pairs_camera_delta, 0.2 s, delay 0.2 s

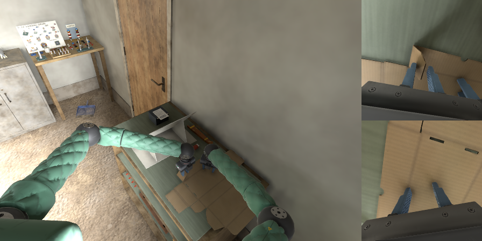R 176 307 1310, 1 64 76, 92 28 -25, 50. L 26 313 1247, -2 72 69, 76 -43 48, 27. Base. Camera 1135, 4 -73 -68

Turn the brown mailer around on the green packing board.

R: position x=+0 y=+4 z=+5 rotation rx=+0.2 ry=+0.2 rz=-0.1 | L: position x=-32 y=+22 z=-9 rotation rx=-0.8 ry=-0.8 rz=+0.8 grip=-3 | base forward=+0 left=+0 turn_left=+0.0
